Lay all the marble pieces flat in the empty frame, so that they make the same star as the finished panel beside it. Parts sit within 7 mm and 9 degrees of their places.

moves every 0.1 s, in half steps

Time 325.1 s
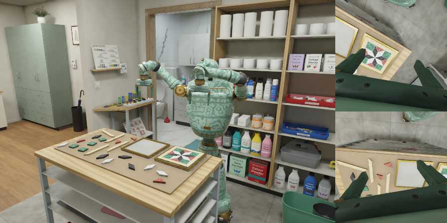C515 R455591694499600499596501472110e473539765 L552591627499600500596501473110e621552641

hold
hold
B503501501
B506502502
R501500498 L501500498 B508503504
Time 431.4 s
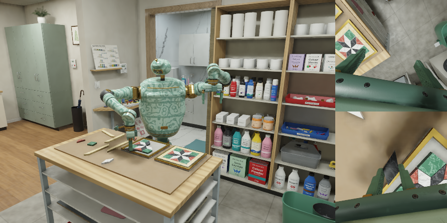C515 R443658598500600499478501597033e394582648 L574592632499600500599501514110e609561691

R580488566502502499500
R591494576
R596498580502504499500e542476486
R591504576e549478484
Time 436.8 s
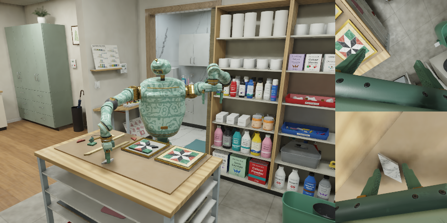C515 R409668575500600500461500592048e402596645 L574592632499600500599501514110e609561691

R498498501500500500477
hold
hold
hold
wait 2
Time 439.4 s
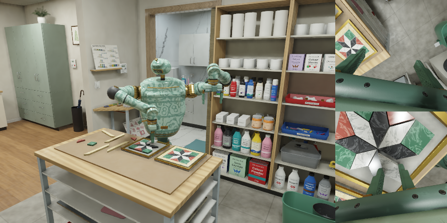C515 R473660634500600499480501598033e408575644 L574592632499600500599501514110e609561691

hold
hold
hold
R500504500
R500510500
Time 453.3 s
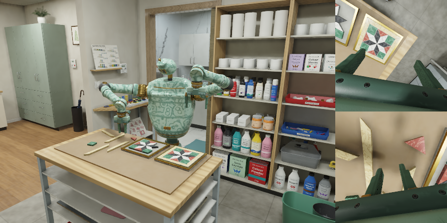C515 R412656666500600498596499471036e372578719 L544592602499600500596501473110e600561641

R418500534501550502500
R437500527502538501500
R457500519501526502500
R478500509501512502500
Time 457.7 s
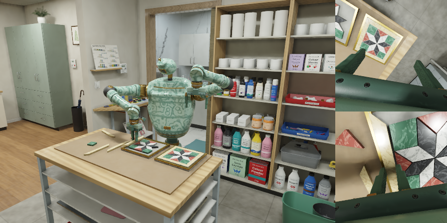C515 R441662640500600499583499445022e390581685 L544592602499600500596501473110e600561641

R500512500
R504506499
R506502498
R504502499
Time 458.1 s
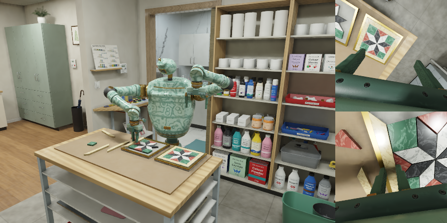C515 R442664640500600499583499445022e391582684 L544592602499600500596501473110e600561641

R501506502
hold
hold
hold
R500498500500500500510
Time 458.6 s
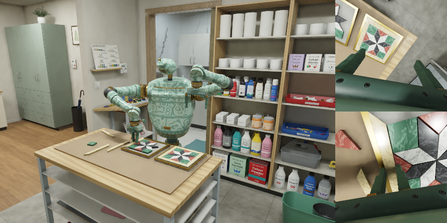C515 R442665640500600499583499445022e391583684 L544592602499600500596501473110e600561641

R500500500500500500507
hold
hold
hold
hold
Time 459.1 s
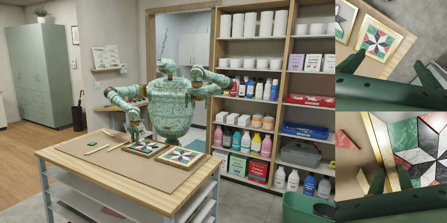C515 R442665640500600499583499445029e391583684 L544592602499600500596501473110e600561641

R500474500
R496452501
R478462502500498500500
R451482504500496500534
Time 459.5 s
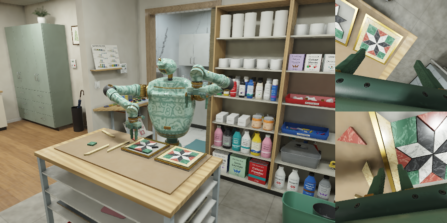C515 R440658640500600499584499445029e389579686 L544592602499600500596501473110e600561641

R420494504500494500500
R395498505500490500500
R379500508500488500500
R371498508500488500500
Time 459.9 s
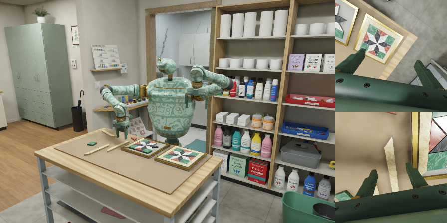C515 R418657641500600499587499451063e380581699 L544592602499600500596501473110e600561641

R369498507501490502500
R369500507501488502500
R369500507501488502500
R371500508500488500500e488504531
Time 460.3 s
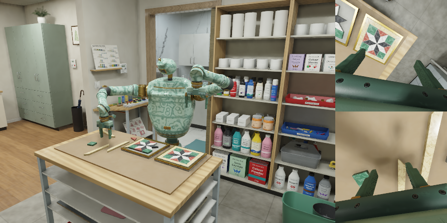C515 R389657642500600499591499459063e374585711 L544592602499600500596501473110e600561641

R381504507500490500500e493506519
R397508505501492502500
R422512504499492502500
R447514503499494502500
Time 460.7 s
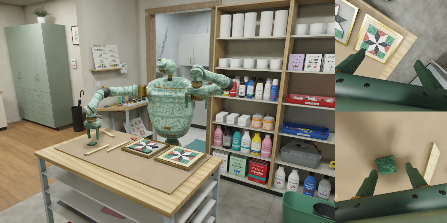C515 R365659644501600499594499466063e372587714 L544592602499600500596501473110e600561641

R473508501
R493502498
hold
hold
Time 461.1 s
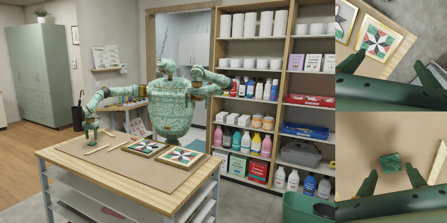C515 R362660643500600499594500467063e373588713 L544592602499600500596501473110e600561641

R501498502
hold
R500510500
R500532500
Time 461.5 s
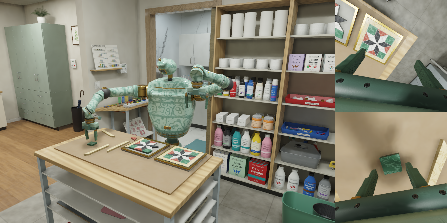C515 R362662643500600499594500467063e373588713 L544592602499600500596501473110e600561641

R500540500
R500530500
R502516501
hold
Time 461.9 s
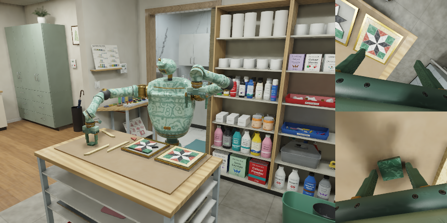C515 R362668643500600499594500467063e373591712 L544592602499600500596501473110e600561641

hold
hold
R500498500500500500477
hold
hold
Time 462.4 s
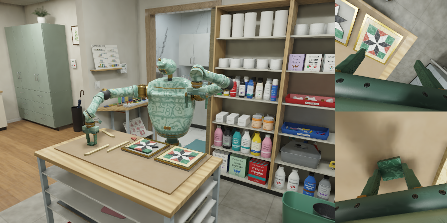C515 R362668643500600499594500467048e373591712 L544592602499600500596501473110e600561641

hold
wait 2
R501474502500500500490
R504450501
R524450497500502500500
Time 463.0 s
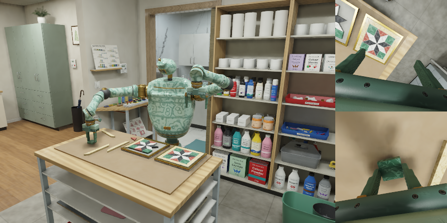C515 R363663643500600499594500467048e373589713 L544592602499600500596501473110e600561641

R549462496500504500500
R579476492500504500500e502482493
R603488489500506500500e507478481
R619496488502508499500
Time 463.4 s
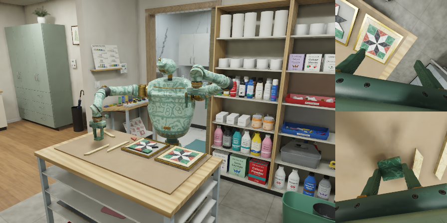C515 R379657641499600499593500463048e373584712 L544592602499600500596501473110e600561641

R628498488501508498500
R632500487499506498500
R632500487499506498500
R632498487499508498500
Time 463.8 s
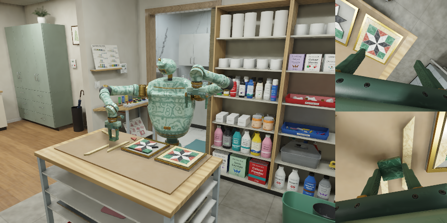C515 R407657639499600499591500458048e378582702 L544592602499600500596501473110e600561641

R632498487499508498500
R632500487500508500500
R630498487500508500500
R629498485499508498500
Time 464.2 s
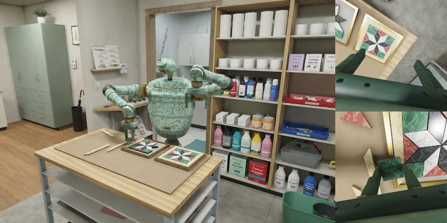C515 R436657636499600499588500452048e389579686 L544592602499600500596501473110e600561641

R631498485499508498500
R632498487499508498500
R628498488499506498500
R618502489499506498500
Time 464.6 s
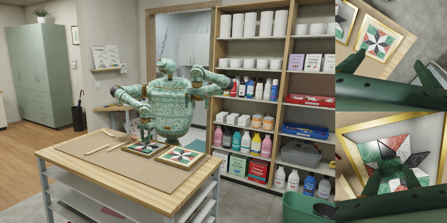C515 R465657633500600500585500448048e408578671 L544592602499600500596501473110e600561641

R603506489499506498500
R579510492499506498500
R553512495
R526508497
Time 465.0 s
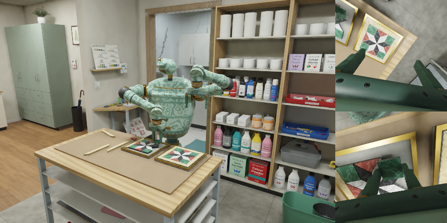C515 R483660631500600500583500444048e423580664 L544592602499600500596501473110e600561641

R508502498498500501500
hold
hold
R499504502
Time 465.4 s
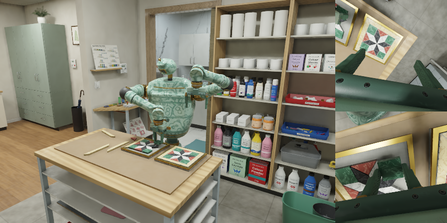C515 R484660631500600499583499444048e425580664 L544592602499600500596501473110e600561641

R499512502
R499516502
R499514502
R498512501
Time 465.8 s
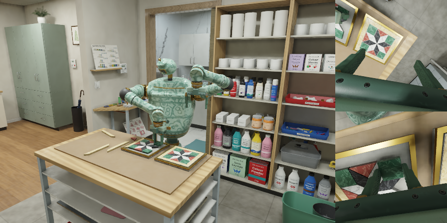C515 R484663631500600499583499444048e425582664 L544592602499600500596501473110e600561641

R496508499
R496504501
R499500502500500500510
R499500502500500500507
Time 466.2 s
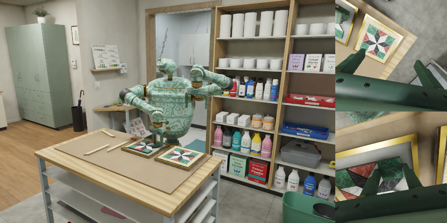C515 R483665631500600499583499444058e424583664 L544592602499600500596501473110e600561641

hold
R500500500
R500498500
hold
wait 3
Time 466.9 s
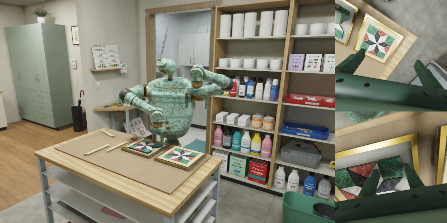C515 R483665631500600499583499444055e424583664 L544592602499600500596501473110e600561641

R500474500
R496452501
R477456498
R453472495500500500482
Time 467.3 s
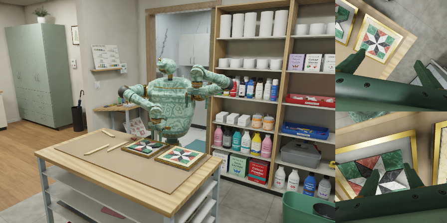C515 R480657631500600499583499444052e422578665 L544592602499600500596501473110e600561641

R426488490
R403496489
R386500487
R377500486
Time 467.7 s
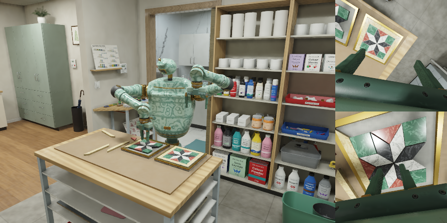C515 R457656627501600499583499444037e407578672 L544592602499600500596501473110e600561641

R377500486500502500500
R377498486
R377498484
R377500486
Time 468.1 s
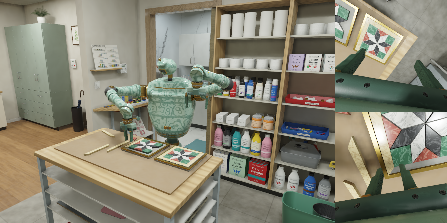C515 R430656624501600499583499444037e393581682 L544592602499600500596501473110e600561641

R377500486
R379500485
R377500484
R379498485
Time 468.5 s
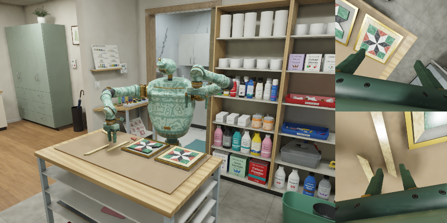C515 R402656620501600499583499444037e386584689 L544592602499600500596501473110e600561641

R390498486501502502500e495508506
R405498488e501506498
R428498490
R450498494
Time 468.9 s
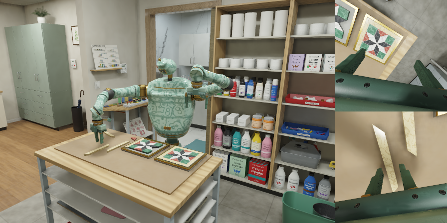C515 R383656618501600500582499443037e386587689 L544592602499600500596501473110e600561641

R476498497
R493498498
hold
hold
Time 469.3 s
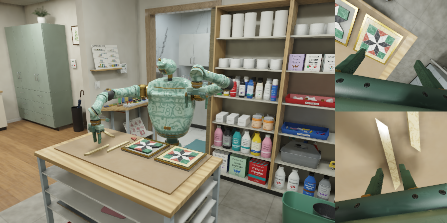C515 R381656618500600499582499443037e386587689 L544592602499600500596501473110e600561641

R502520499
R502540499
R502546499
R500542500
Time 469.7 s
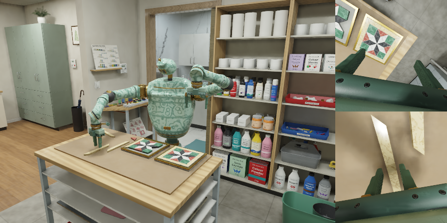C515 R381664617500600500582500443037e387591688 L544592602499600500596501473110e600561641

R501532502
R501520502
R501510502
hold
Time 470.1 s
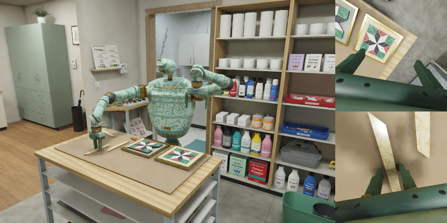C515 R381668617500600499582500443037e388594687 L544592602499600500596501473110e600561641

hold
R500498500500500500477
hold
hold
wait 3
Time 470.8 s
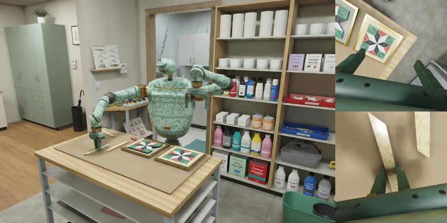C515 R381668617500600499582500443022e388594687 L544592602499600500596501473110e600561641

R502474499
R504450499498498501500
R516448499498488501500
R534462496500476500500
